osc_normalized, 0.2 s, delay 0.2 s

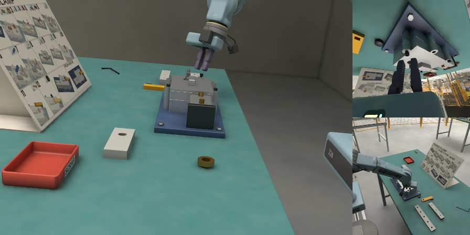R 520 -224 106, 23 31 -92, -78 62 1, 14. Base. Camera 571 902 317, 1 -95 -31, -100 -4 8

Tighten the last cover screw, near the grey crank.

[-0.002, -0.014, -0.005, -0.151, 0.020, 0.491, 0.62, 0.000, 0.000, 0.000]
